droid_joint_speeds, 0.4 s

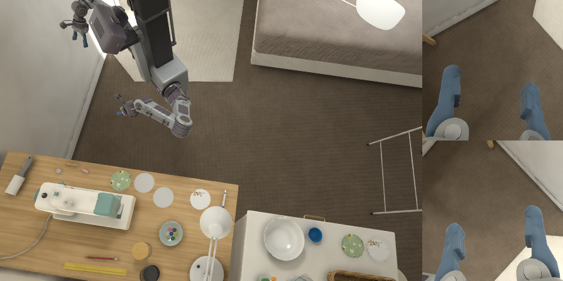R joints 170 -13 -75 113 -80 -47 164, 289 -351 287, 45 18 -87, 29 -96 -5, 72. L joints 146 54 69 132 46 -35 100, 294 97 198, 12 -55 -82, -99 -3 -13, 72. Torso joints 394. Base. Camera 378 899 1570, -23 -27 -93, -80 60 3

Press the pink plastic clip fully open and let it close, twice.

[0.00, 0.00, -0.01, 0.01, 0.00, 0.00, -0.01, 0.00, 0.00, 0.00, 0.00, 0.01, 0.00, 0.00, 0.01, 0.00, 0.000, 0.088, 0.038, -0.284]
